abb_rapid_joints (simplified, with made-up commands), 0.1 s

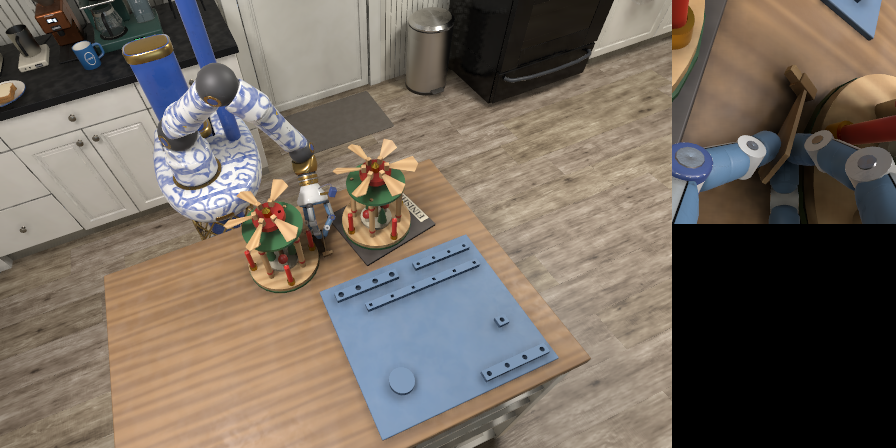R joints -33 42 30 125 -100 60 -128, 428 288 28, 72 -12 -69, -3 -99 13, 0, tips 0 -11 146, 6 4 145, -5 3 145. Torso joints 571. Base. Camera 1168 137 1033, -59 16 -79, 37 93 -8
MoveAbsJ [-33.0,42.0,30.4,124.6,-100.4,60.4,-128.5], v10, fine, tool0;
g_MoveTo 0.4;
Set_thumb [0.0,-10.7,145.7];
Set_index [6.2,4.2,145.2];
Set_middle [-5.4,3.5,145.4];
Set_torso [571.2];
Set_base [0.0,0.0,0.0];

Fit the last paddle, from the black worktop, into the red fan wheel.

MoveAbsJ [-33.5,40.7,31.2,125.4,-98.9,60.8,-128.6], v60, fine, tool0;
g_MoveTo 0.0;
Set_thumb [0.0,-2.1,141.7];
Set_index [-4.4,-2.6,138.4];
Set_middle [4.2,-2.2,138.9];
Set_base [0.0,-0.1,0.0];
